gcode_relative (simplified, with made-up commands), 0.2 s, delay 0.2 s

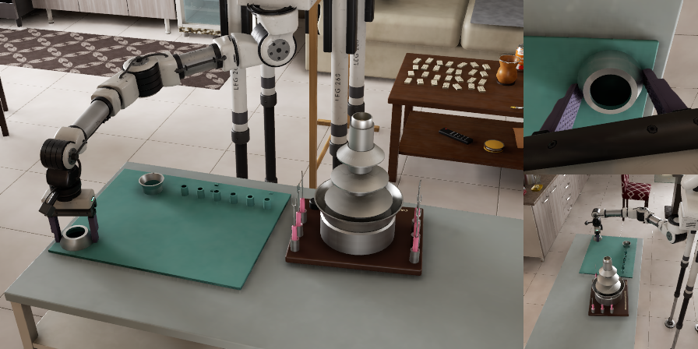R 825 -309 20, 0 1 -100, 26 -97 0, 78. Base. Camera 1972 572 1024, -80 -29 -53, -32 95 -4

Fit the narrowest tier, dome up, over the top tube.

G91 G1 X-4.9 Y16.0 Z37.7 A0.0 B0.0 C0.0 S68.5
